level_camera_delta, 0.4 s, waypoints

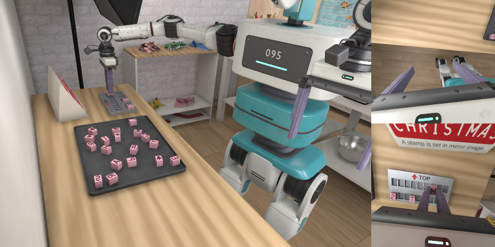R -338 473 1172, 0 100 0, -47 0 88, 19. L 304 275 443, 0 100 0, -68 0 73, 128. Base. Camera 530, 3 48 88, 100 -6 0

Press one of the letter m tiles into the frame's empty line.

R500518500500500500481 L500500500500500500500 B499500500
